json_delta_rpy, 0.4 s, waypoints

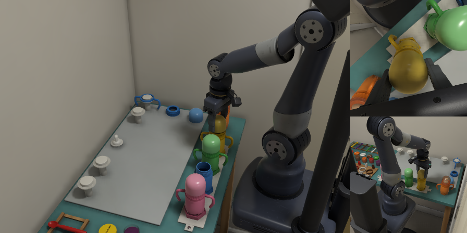R 300 -67 135, 1 0 -100, 27 96 0, 57. Base. Camera -20 899 883, 37 -73 -58, -90 -44 -1

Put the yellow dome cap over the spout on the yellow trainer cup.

{"arm": {"position": {"x": -0.2, "y": -0.5, "z": -11.8}, "rotation": {"roll": 0.0, "pitch": -0.1, "yaw": 0.0}, "grip": 0.50}, "base": {"forward": 0.0, "left": 0.2, "turn_left": 0.0}}
